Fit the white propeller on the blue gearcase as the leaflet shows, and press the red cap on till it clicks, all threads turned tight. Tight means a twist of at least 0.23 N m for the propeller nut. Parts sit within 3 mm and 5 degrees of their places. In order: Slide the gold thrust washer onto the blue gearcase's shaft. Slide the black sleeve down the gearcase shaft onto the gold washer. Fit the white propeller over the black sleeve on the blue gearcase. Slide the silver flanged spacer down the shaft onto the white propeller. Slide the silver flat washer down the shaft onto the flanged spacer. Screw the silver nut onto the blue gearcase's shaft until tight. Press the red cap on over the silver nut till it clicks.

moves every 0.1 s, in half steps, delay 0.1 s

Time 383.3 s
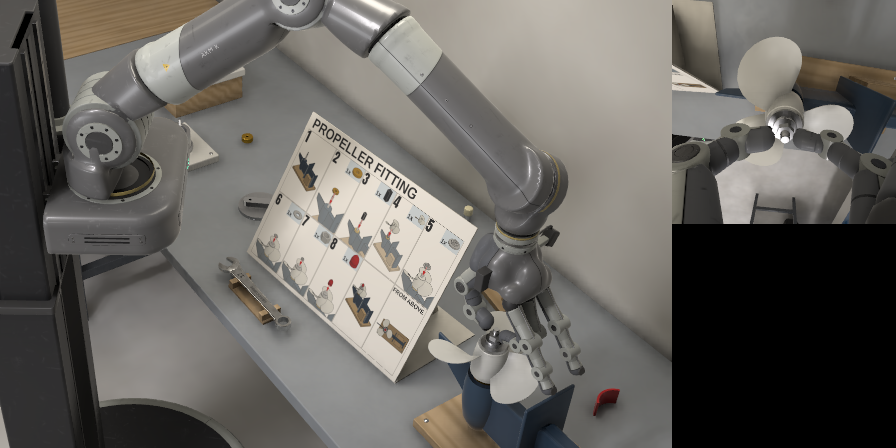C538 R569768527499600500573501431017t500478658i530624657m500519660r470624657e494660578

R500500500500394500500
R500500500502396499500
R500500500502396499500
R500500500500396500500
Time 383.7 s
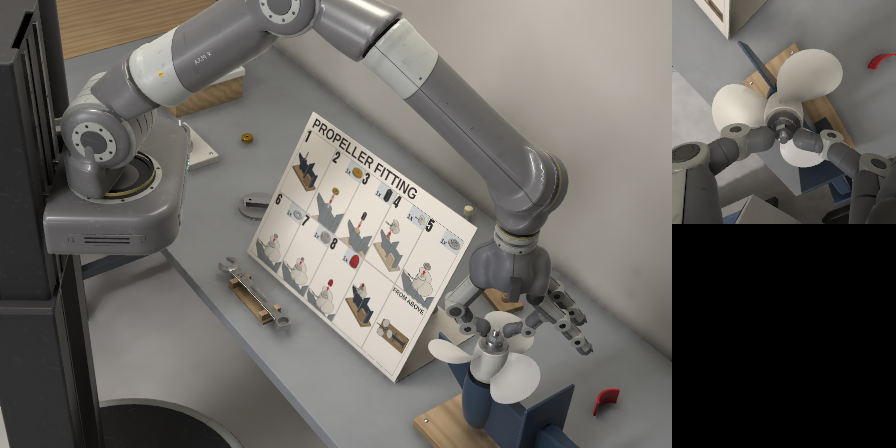C538 R569768527500600500600500506017t500478658i530624657m500519660r470624657e491658571

R500500500500398500500t500503500m500497500
R500500500500418500500t500505500m500495500
R499498498502444499500
R500500500502472499500t500504500m500495500
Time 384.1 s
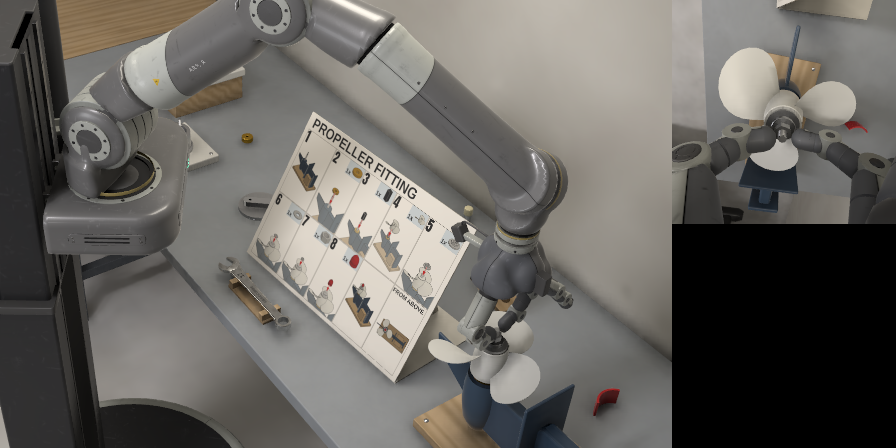C538 R569768527500600500569500572013t500481658i530624657m500517660r470624657e488657565

R501500502500492500500t500498500m500499500
Rt500504497i500498502m500492496r500498502
Rt500510493i500493506m500483489r500493505
R500500500500504500500t500516490i500493506m500476484r500493506
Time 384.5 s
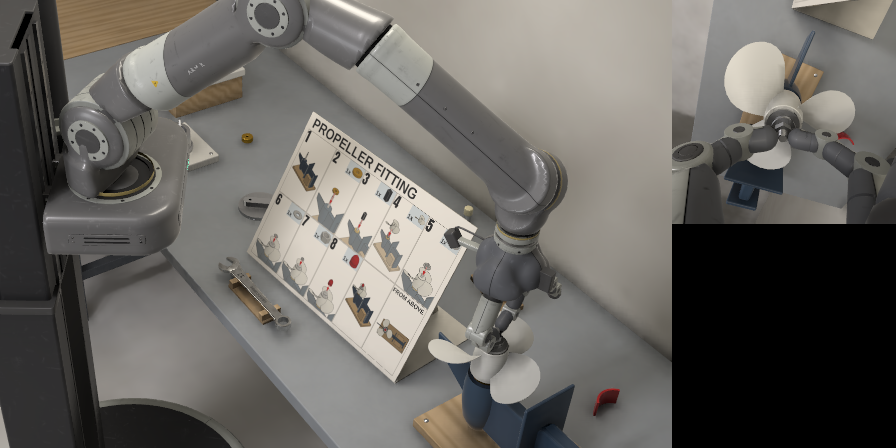C538 R569768527500600500559500581010t500481658i530624657m500514660r470624657e488657564

R500500500500520500500i500492506r500492506
R500500500500542500500t500517490i500492506m500474483r500492506
R500500500500568500500i500492506r500492506e509502524
R500500500500588500500i500492505r500492505
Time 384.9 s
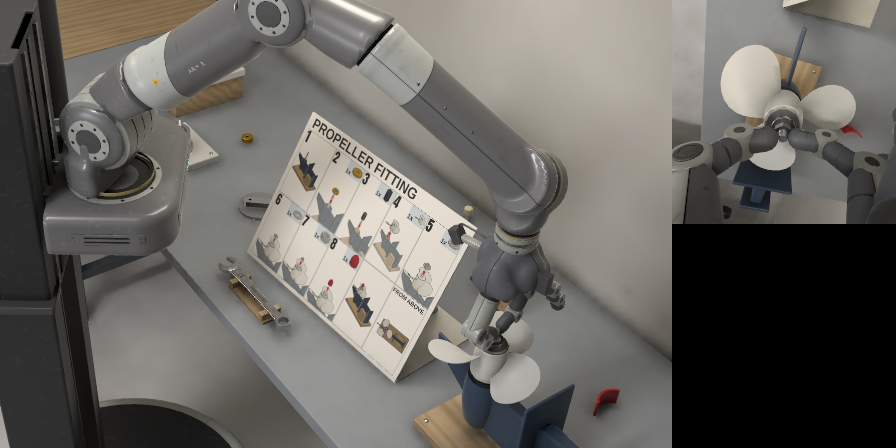C538 R569768527500600500571500570009t500482658i530615665m500514660r470615665e489657565

R500500500500598500500i500492505r500492505
R500500500500600500500i500492505r500492505
R500500500498600501500i500492505r500492505
R498502501498600501500i500492504r500491504
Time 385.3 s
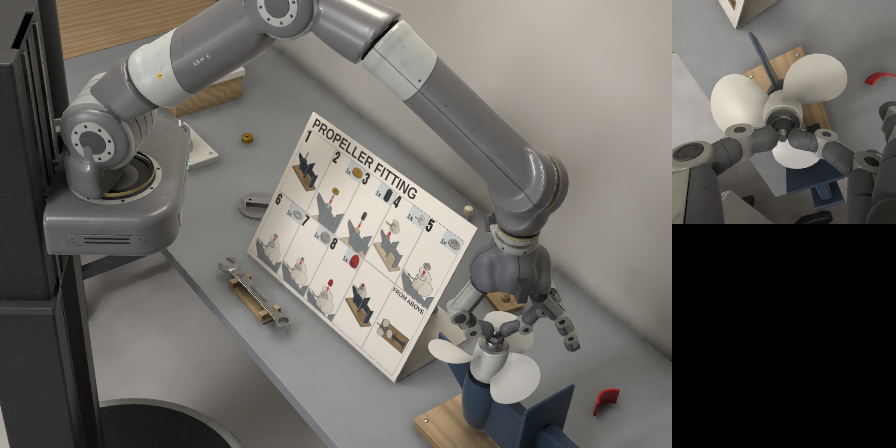C538 R569768527500600501600500505009t500482658i530605671m500514661r470605671e491658571

R498502501500598500500
R498500501500600500500r500495502
R498502501498600501500i500497501
R498502501498600501500
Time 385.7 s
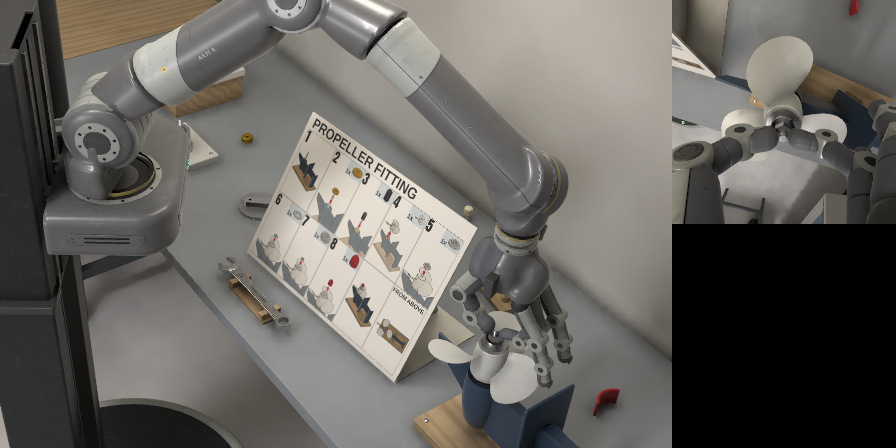C538 R569768527500600501575500433009t500482659i530597675m500514661r470596675e494660577

R498502501500598500500e516516535
R498502501500598500500
R498502501499600502500
R498502501501600502500
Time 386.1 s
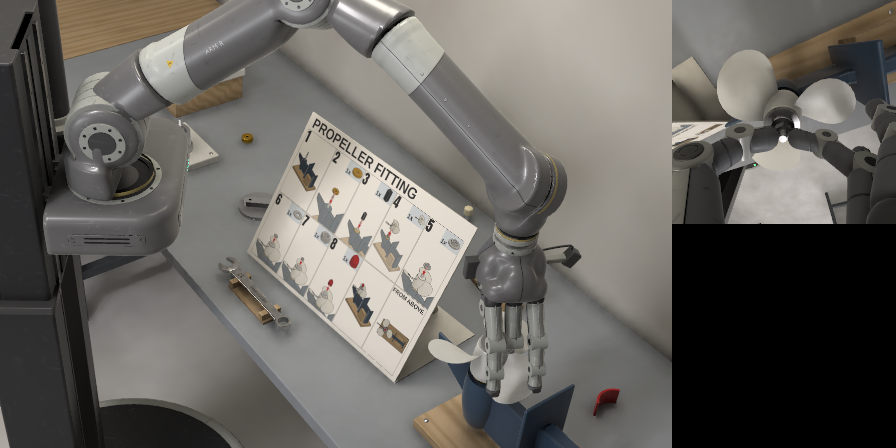C538 R569768527500600500507500400009t500482659i530595676m500514661r470595676e497663584

R498502501500600500500
R499502502498600501500
R499502502499600502500
R499502502501600502500
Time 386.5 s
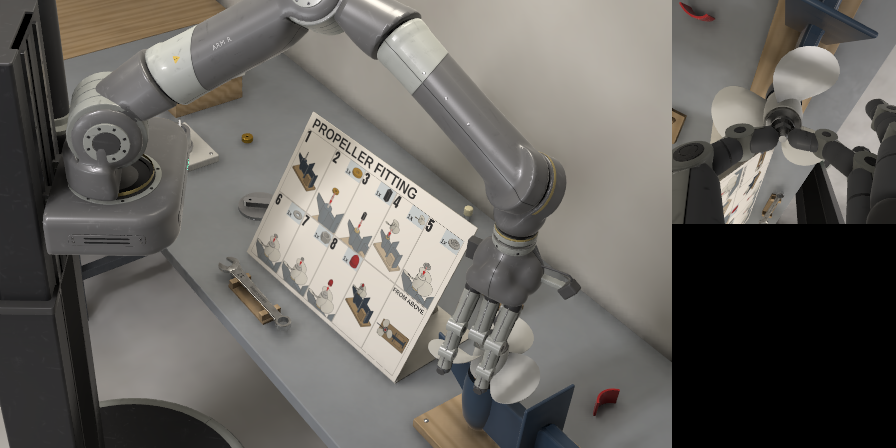C538 R569768527500600500435500424009t500482659i530595676m500514661r470595676e501667591

R499502502500600500500
R499502502498598501500
R501502502499598502500e520540532
R501502502501600502500
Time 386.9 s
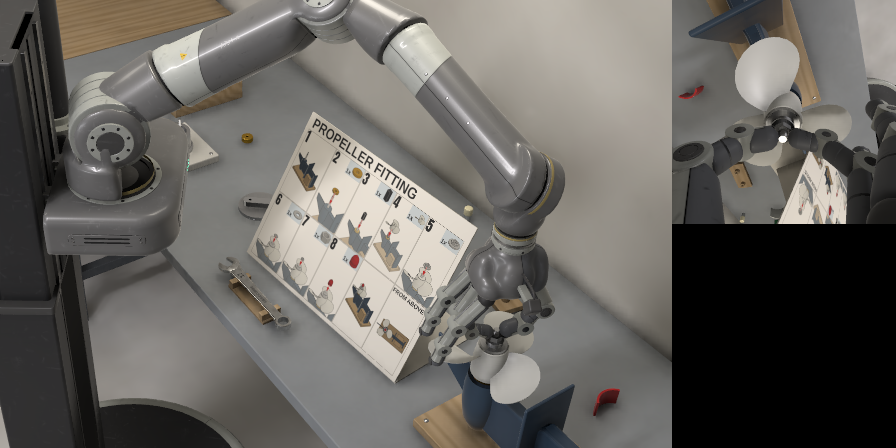C538 R569768527500600500400500492009t500482659i530595676m500514661r470595676e504674598

R501502502500600500500
R501502502500600500500t500513492m500478486
R501502502501598502500t500505497m500491495
R500502500501594502500t500499500m500501500
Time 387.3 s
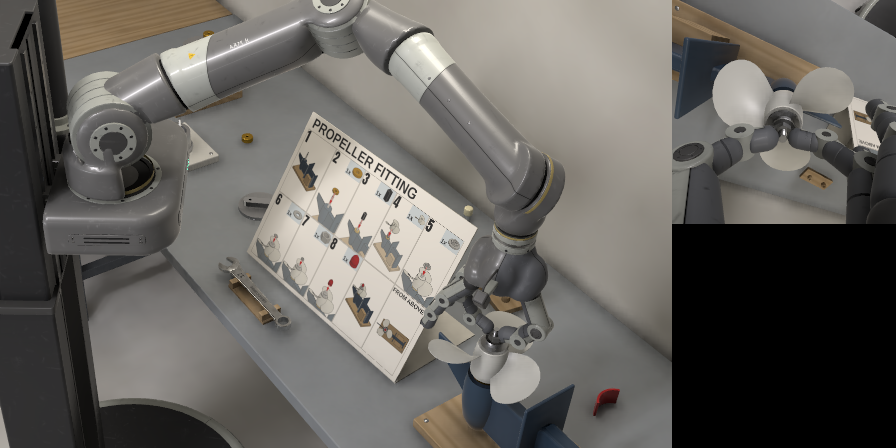C538 R569768527500600500423500564009t500482659i530595676m500514661r470595676e508683604

R500502500500560500500t500498500m500502500
R500502500500520500500t500496500m500504500
Rt500495500m500505500
R499500498500500500500t500497500i500513493m500504500r500513493
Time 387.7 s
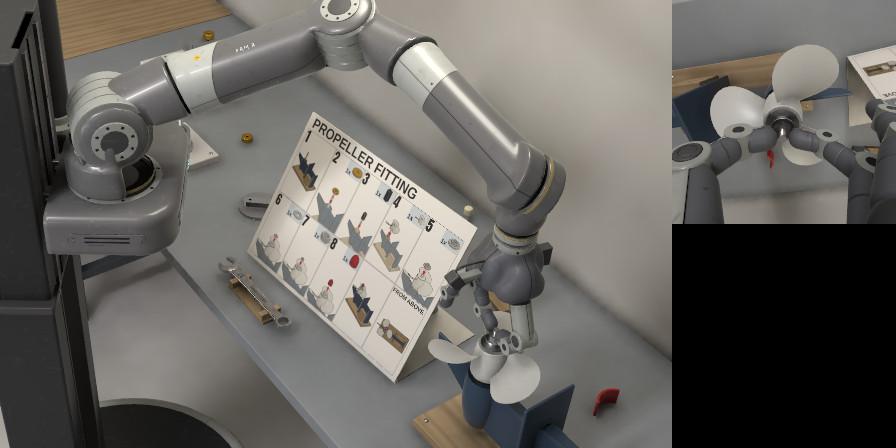C538 R569769527500600500460500592012t500480659i530595676m500516661r470595676e510689606

Ri500517491r500517491
R500498500500498500500t500500499i500517490r500517490
R500498500500480500500i500515489m500500499r500515490
R500500500500458500500t500501500i500513490r500513490
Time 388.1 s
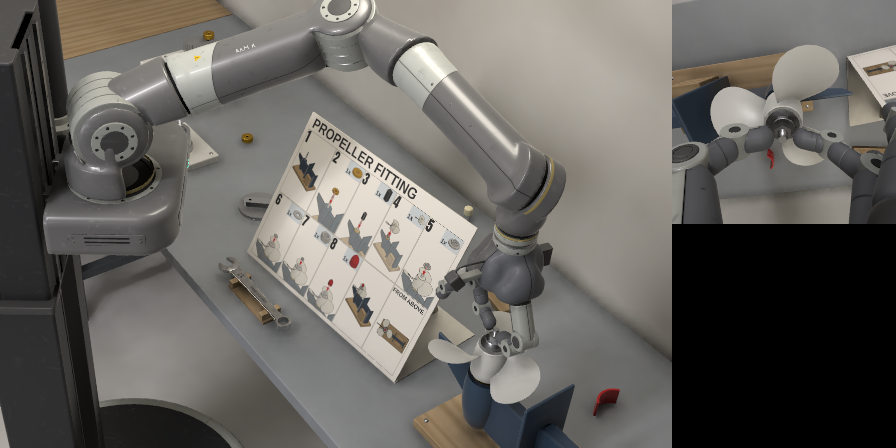C538 R569768527500600501460499591019t500478658i530610668m500520661r470610668e510688606

R498500501500430500500r500510492e491476492
R500500500500406500500i500506496r500506495
R500500500500396500500
R500498500500394500500i500501499
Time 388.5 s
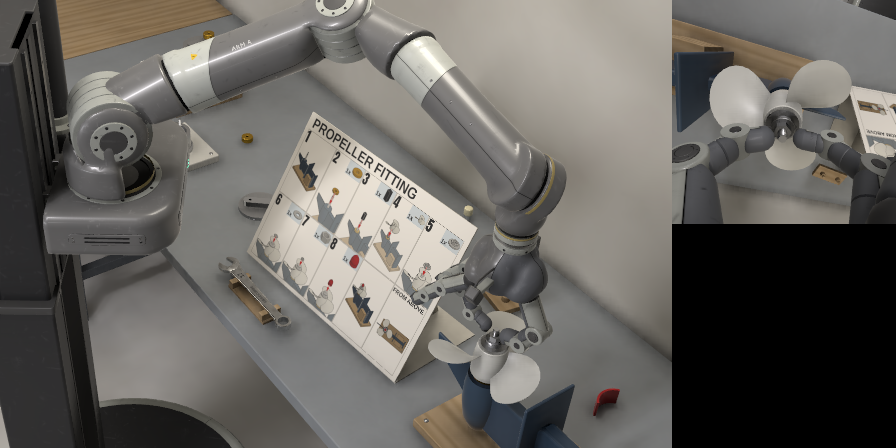C538 R569769527500600500420499560018t500478658i530623658m500519660r470623658e509683603

R500498500500394500500
R500500500500394500500
R500500500500396500500
R500498500500396500500
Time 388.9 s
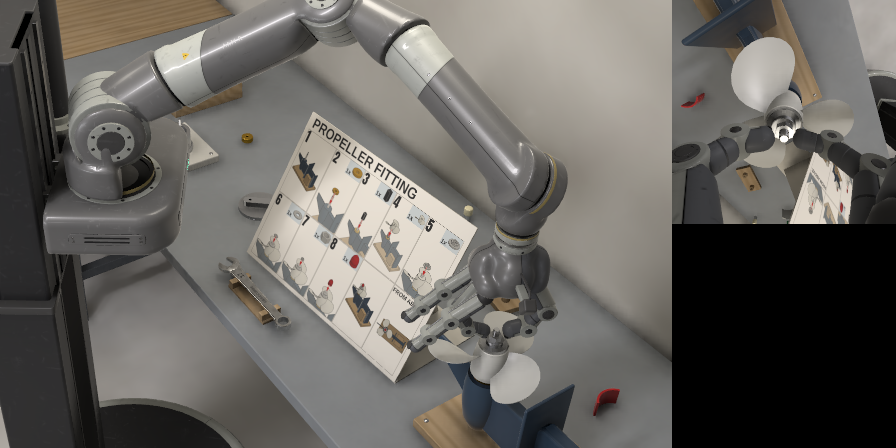C538 R569769527499600500402499481018t500478658i530624657m500519660r470625657e505674597

R500498500500394500500
R500500500500394500500
R500500500502396499500
R500500500502396499500
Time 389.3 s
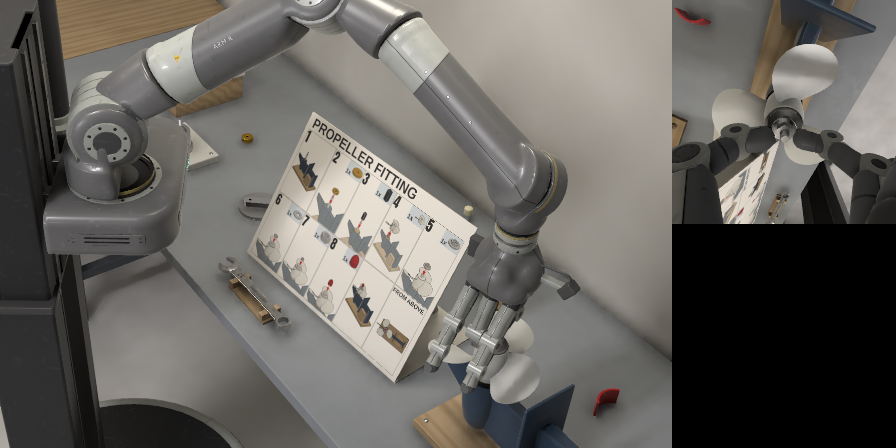C538 R569769527500600499447499415018t500478658i530624657m500519660r470625657e500666590

R500498500500396500500e484482473
R500498500500394500500
R501500502500394500500
R499500498500396500500
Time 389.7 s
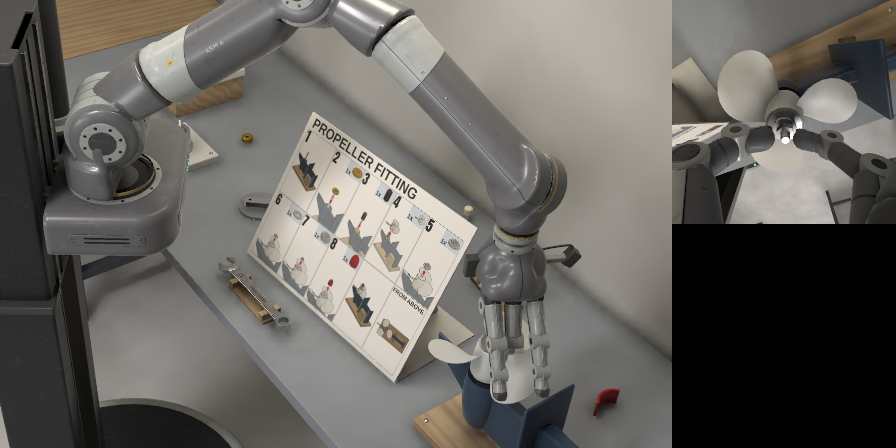C538 R569769527500600499526500403018t500478658i530624657m500519660r470625657e497662583

R498500499500396500500
R500498500500394500500
R500500500501394502500
R500500500501396502500
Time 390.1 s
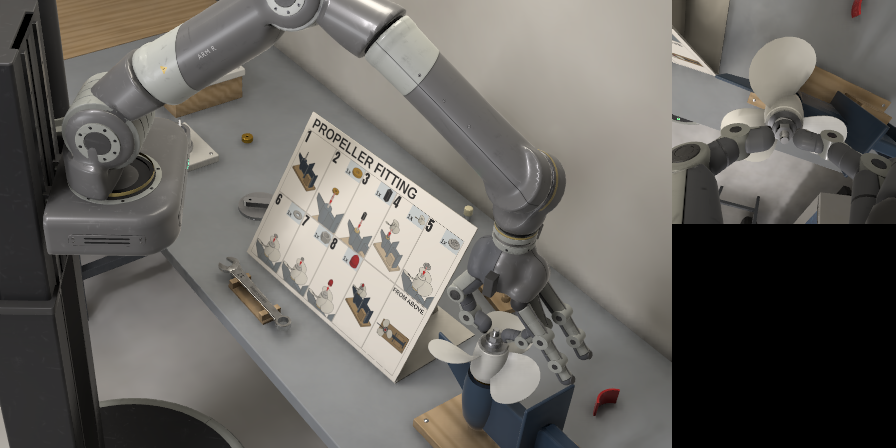C538 R569768527500600499588499453018t500478658i530624657m500519660r470625657e493659576

R500500500500396500500
R500500500502394499500
R500500500501394502500
R500500500500398500500t500503500m500497500e492498479
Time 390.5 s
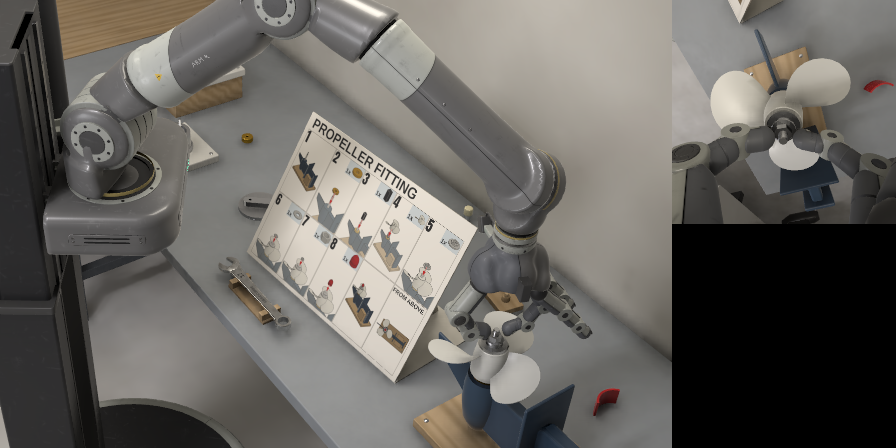C538 R569768527500600500595500533018t500478658i530624657m500519660r470625657e490657569

R501500502500420500500t500505500m500495500
R500498500500444500500
R502498499500470500500t500501500m500495500
Rt500499499m500495500
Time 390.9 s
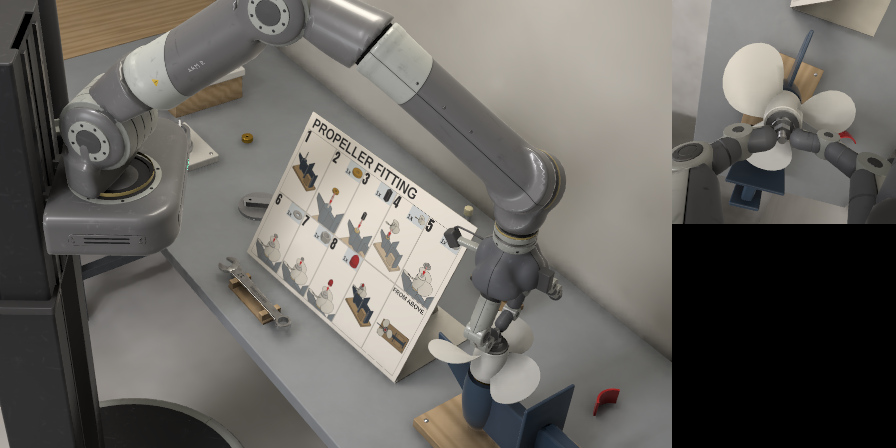C538 R569768527500600500557500582011t500481659i530624657m500515660r470625657e488657565

Rt500501499m500497499
Rt500508495i500495504m500489493r500495504
R498500499500504500500t500515492i500493506m500481487r500493506
R498500501500520500500t500517490i500492506m500477484r500492506
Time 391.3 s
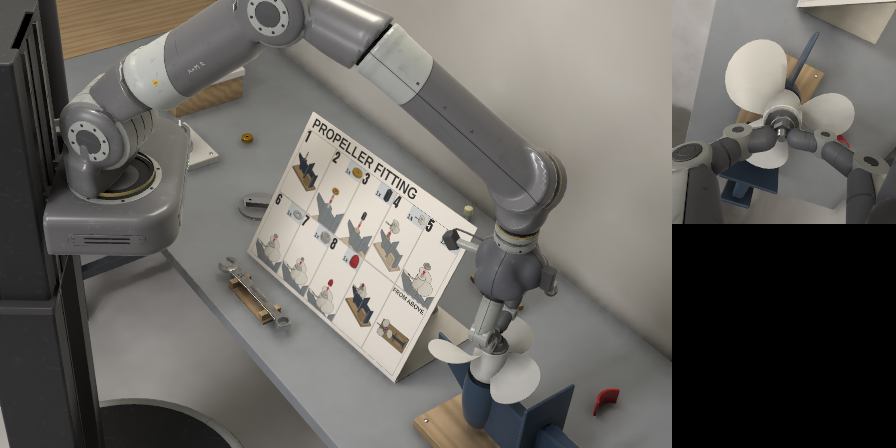C538 R569768527500600500554500584009t500481658i530623658m500513660r470624658e488657564

R500500500500542500500t500518490i500492506m500475483r500492506
R500502500500566500500t500518489i500492506r500492506
R500502500500586500500i500492505m500474482r500492505
R500502500500596500500i500492505r500492505
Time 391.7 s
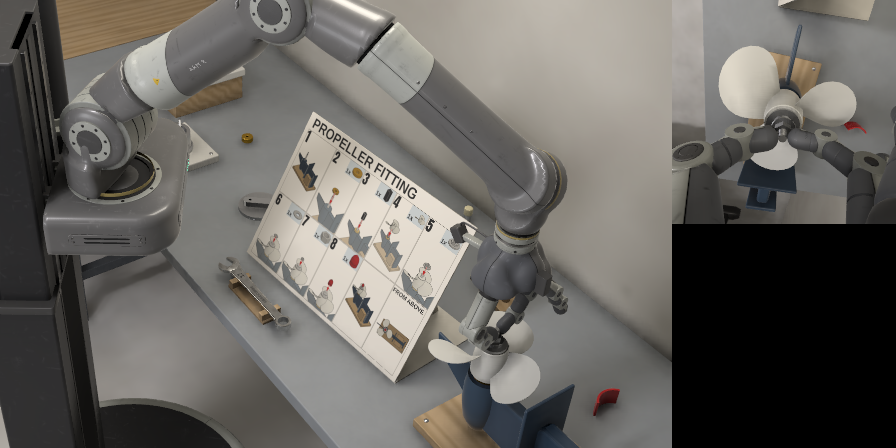C538 R569768527500600499577500563009t500482659i530614665m500514661r470614665e489657567

R500502500500598500500i500492505r500492505
R498502501500596500500i500492505r500492505
R498502501500596500500i500492505r500492505
R498502501499598498500i500491504r500492504
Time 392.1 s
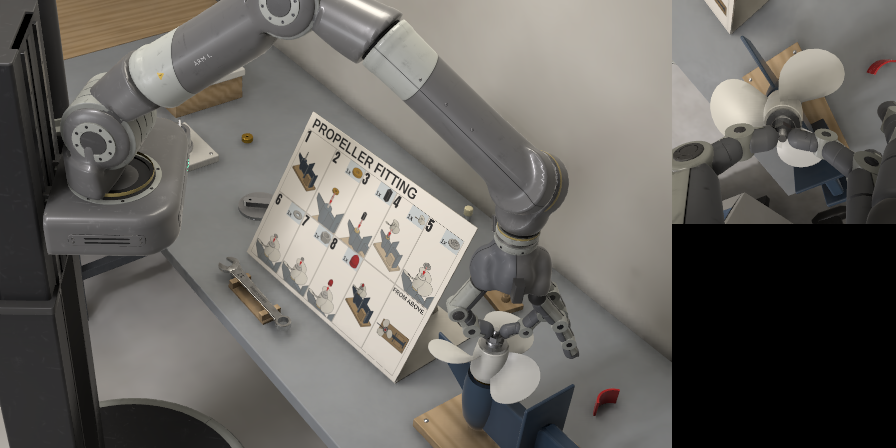C538 R569768527500600500600500494009t500482659i530604672m500514661r470604672e492658572

R498502501499598498500
R498502501500596500500
R499502502500596500500t500517489i500499501r500497501
R499502502498596501500e519516536
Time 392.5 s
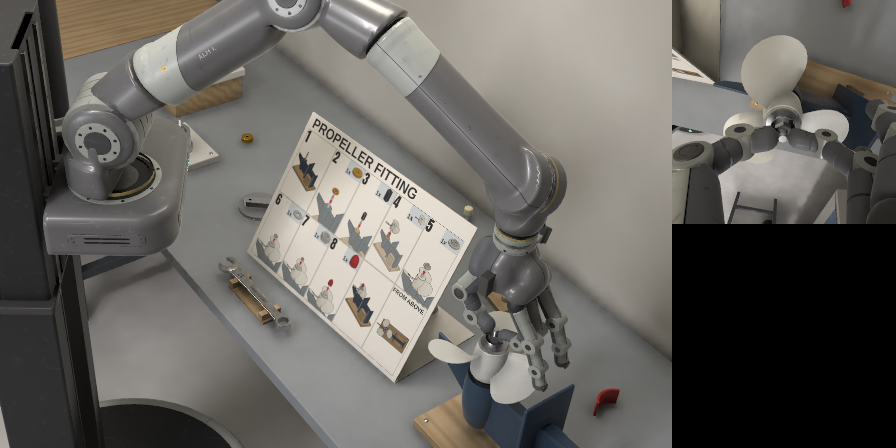C538 R569768526500600500568500427009t500482659i530595676m500514661r470596676e494660578

R499502502500596500500
R499502502500598500500
R501502502500598500500
R501502502498596501500
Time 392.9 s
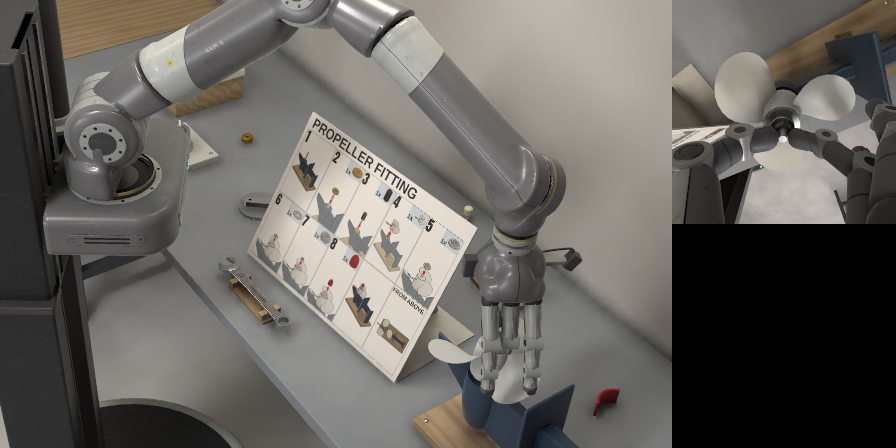C538 R569768526500600500500500400009t500482659i530595676m500514661r470594676e497663585

R501502502500596500500
R501502502500598500500
R501502502501594502500
R501502502500574500500e517526528
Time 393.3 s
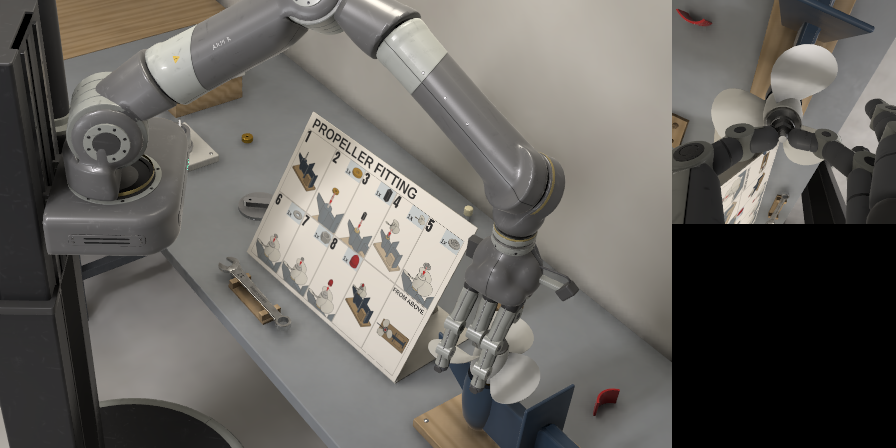C538 R569768527501600500431500428009t500482659i530595676m500514661r470594676e501667591

R501502502500554500500
R501504502498546501500
R501504502500544500500
R501506502501542502500
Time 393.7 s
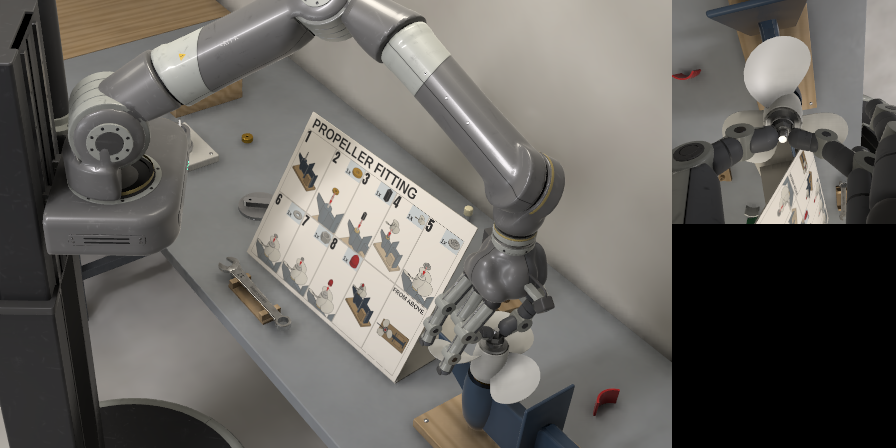C538 R569768527501600500405500468009t500482659i530595676m500514661r470594676e504672596

R500506500501542502500
R500508500500544500500
R500508500500544500500
R501508502501544502500
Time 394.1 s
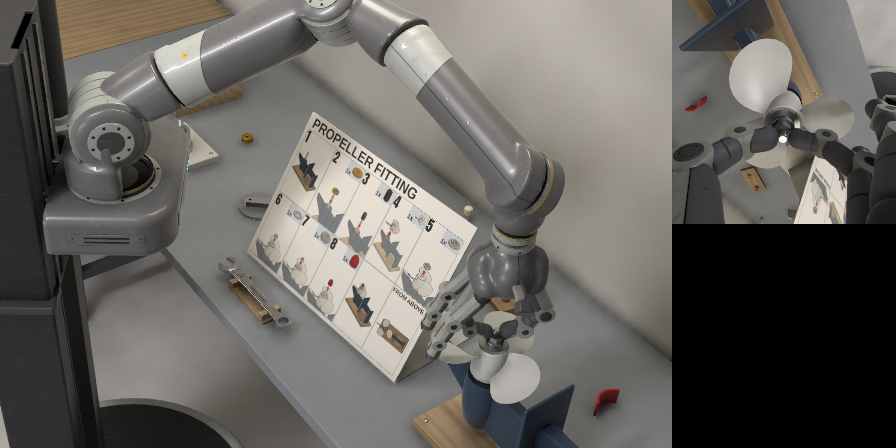C538 R569768527501600500400501500009t500482659i530595676m500514661r470594676e505675599

R501508502501544502500
R500508500500544500500
R500506500500544500500t500514492m500477485
R500504500501544502500t500505497m500490495
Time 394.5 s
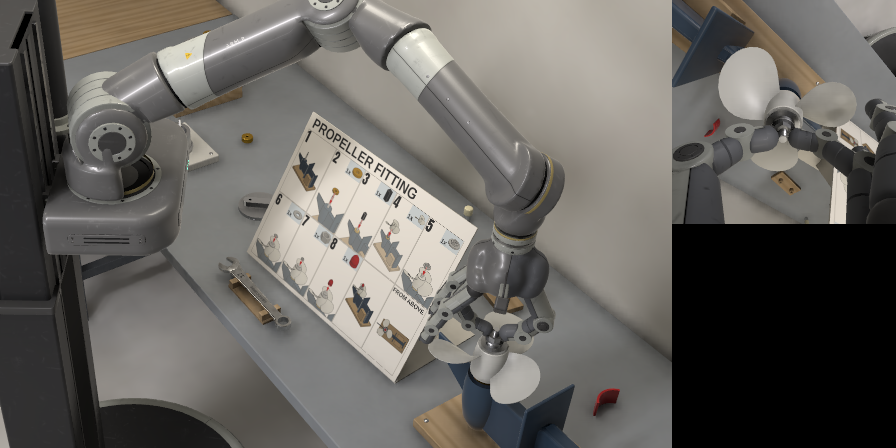C538 R569768527501600500405501533009t500482659i530595676m500514661r470594676e507679601

R500502500501542502500t500499500m500499500
R500502500500528500500t500498499m500502500
Rt500497500m500503500
Rt500496500m500505500
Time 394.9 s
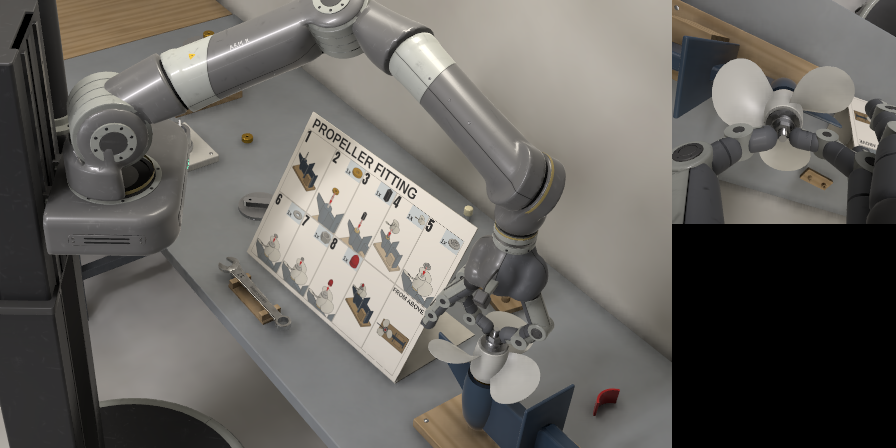C538 R569769527500600500418500558011t500481659i530595676m500515661r470594676e508682603

Ri500513493m500504499r500514493
Rt500499499i500517491r500520489
R500490500i500520487r500520488
R500476500i500516489r500516489
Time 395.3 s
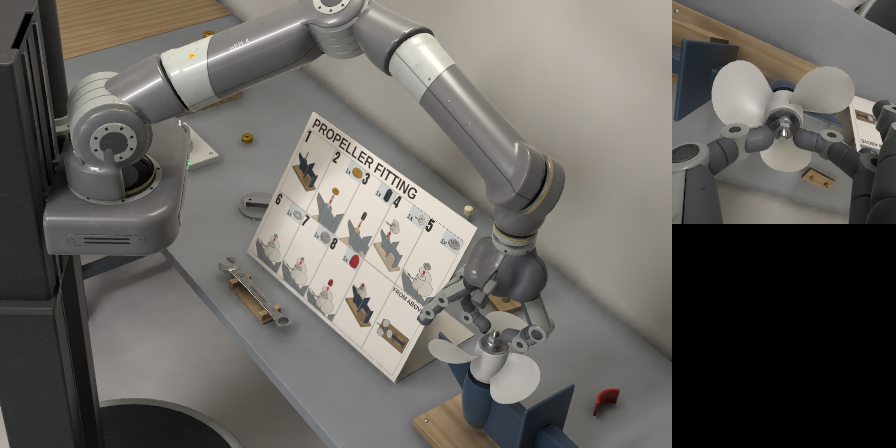C538 R569769527500600500419500558019t500477659i530605671m500520660r470606671e508682603

R499456502i500513490r500512491
R499440504t500499500i500508493m500501500
R498438528500486500500t500493500i500504496m500507500r500504497
R496450564500468500500
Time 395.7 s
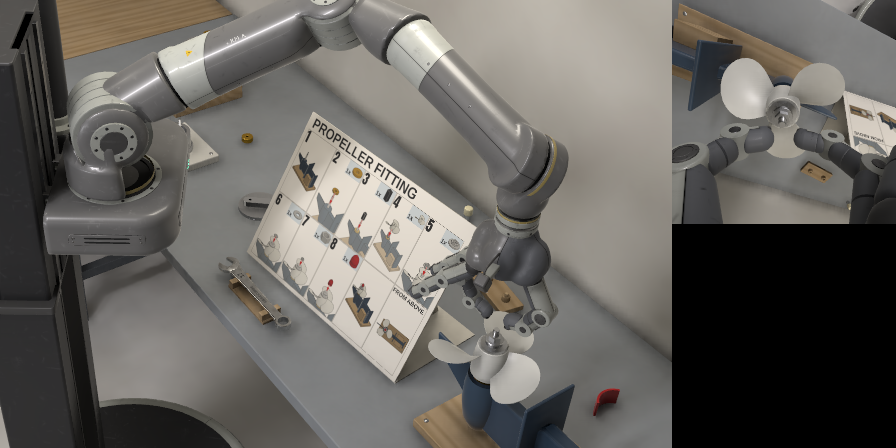C538 R569760528500600500419501558019t500478658i530622659m500520660r470623658e506678603

R494464593501456502500
R493474602501450502500r500502498
R494478600500448500500
R493478602500448500500
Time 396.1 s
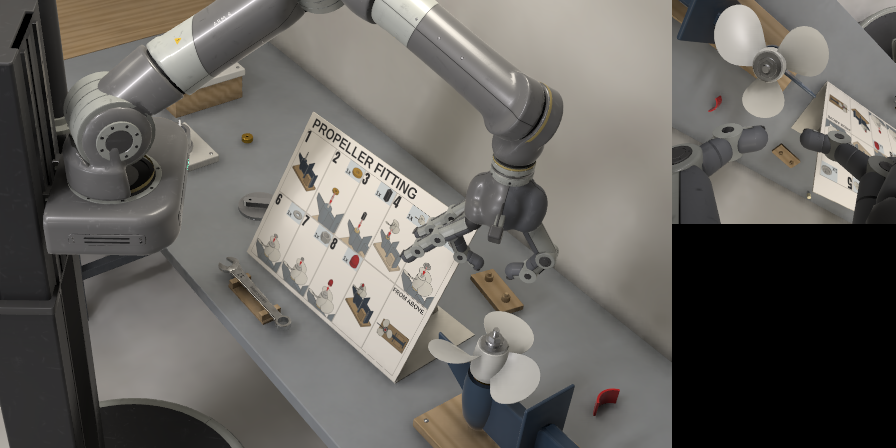C538 R568751546501600500405501530032t500471658i530624657m500527660r470623659e497667613

R491480605501448502500
R491482603501446502500e453470539
R488482601501446502500
R486484602501446502500
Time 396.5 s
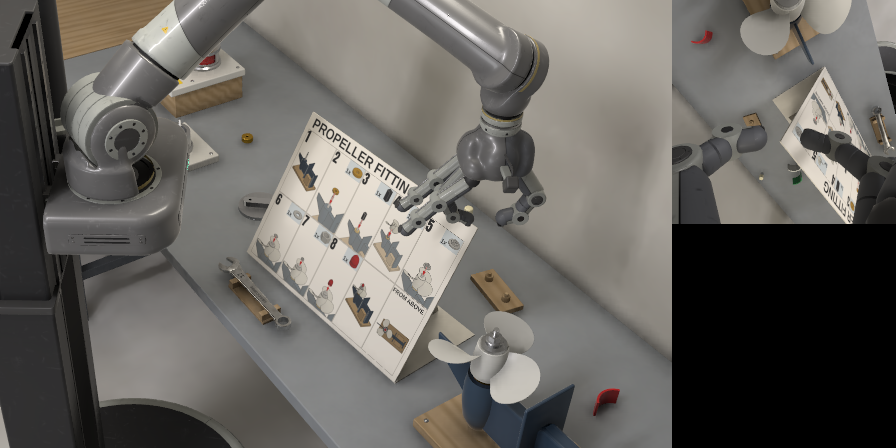C538 R566746568501600500401501489033t500471658i530624657m500527660r470623659e485659624

R482486603501444502500
R482488603501442502500
R480490602502440499500
R475490599502440499500
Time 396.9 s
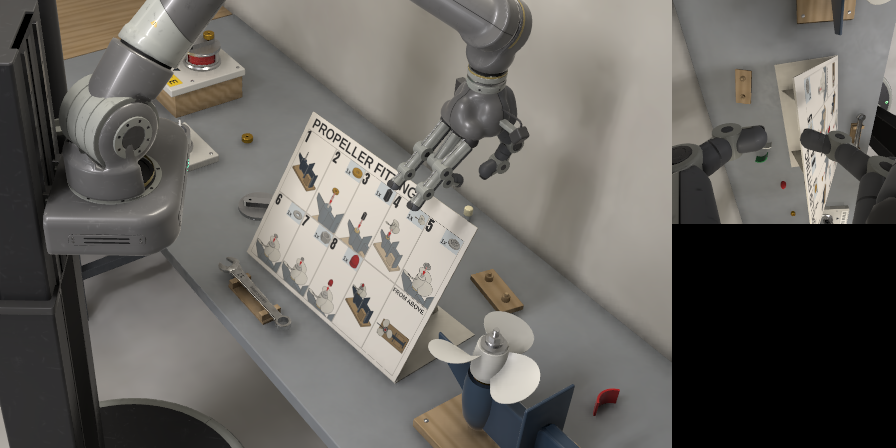C538 R562743592500600500415500447033t500471658i530624657m500527660r470623659e473651629

R472492598501440502500
R474494597501440502500
R474496597500440500500
R471498598500440500500
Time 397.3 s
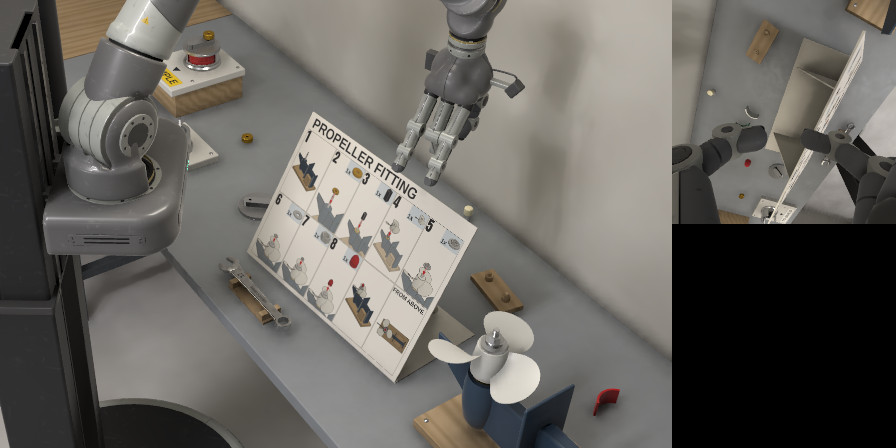C538 R557742614500600500448500414033t500471658i530624657m500527660r470623659e463646630

R466506596501442502500
R461516595501444502500
R458526592502446499500
R453532589502450499500
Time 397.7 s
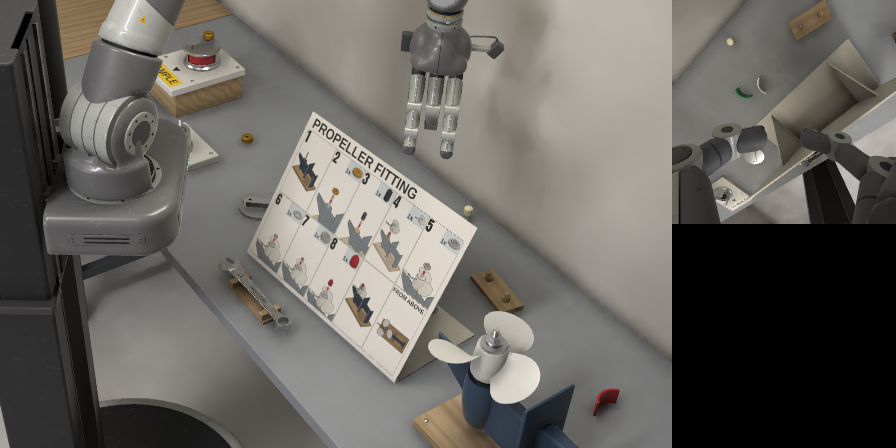C538 R549743635500600499492499400033t500471658i530624657m500527660r470623659e456643631

R449538582501452502500
R448544578501456502500
R447550574502460499500
R446554570502462499500e482506524
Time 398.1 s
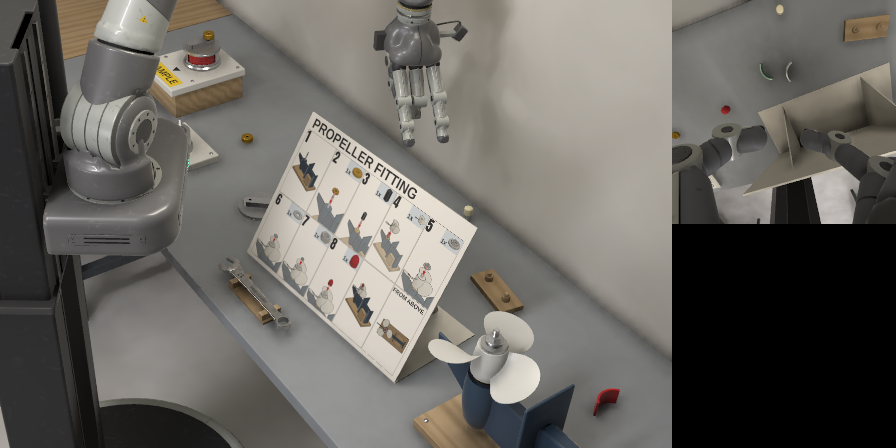C538 R538752654500600500529500404033t500471658i530624657m500527660r470623659e451642634

R444558566500464500500
R443562563500466500500
R442564559502468499500
R443566554502470499500
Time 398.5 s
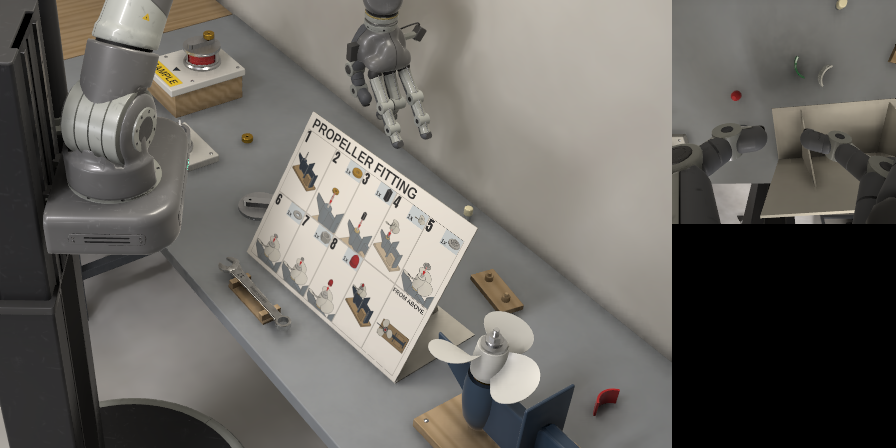C538 R526765669500600499555500417033t500471658i530624657m500527660r470623659e447644639

R442568552500474500500
R442568552500476500500
R443568548502476499500
R448562542502478499500
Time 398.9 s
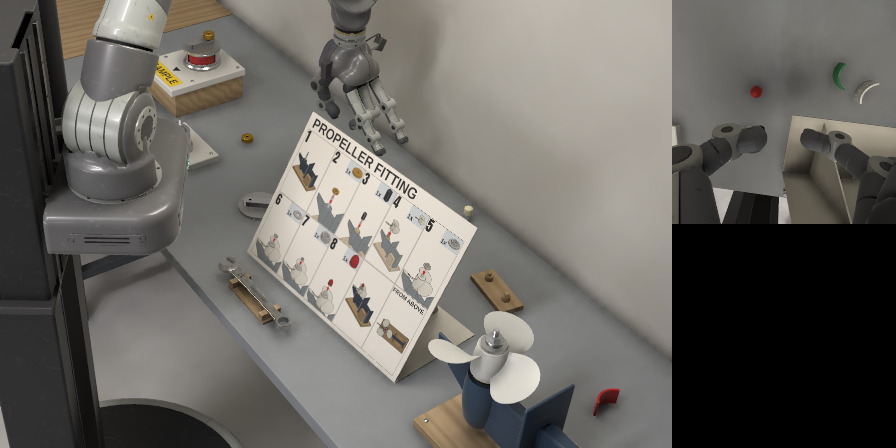C538 R513780682500600499572499430033t500471658i530624657m500527660r470623659e445648646

R457550531502484499500
R469538524502490499500
R483522513501494502500
hold
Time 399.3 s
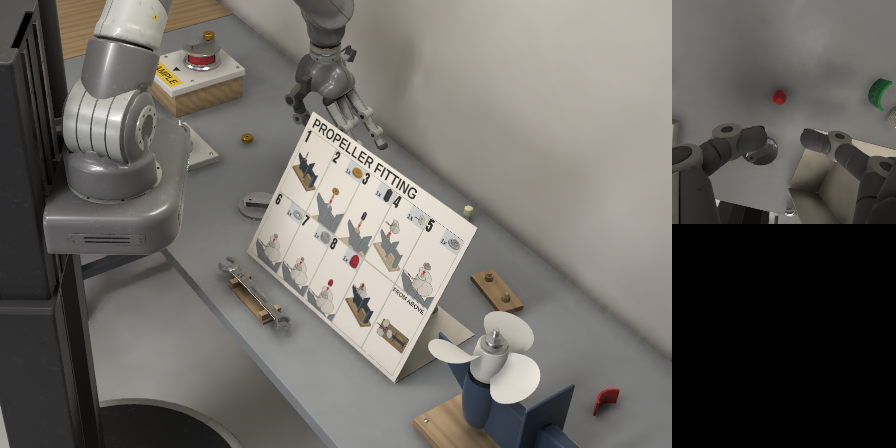C538 R503792689500600500580500441033t500471658i530624657m500527660r470623659e445652652

R500500500
R499498498502500499500
hold
hold
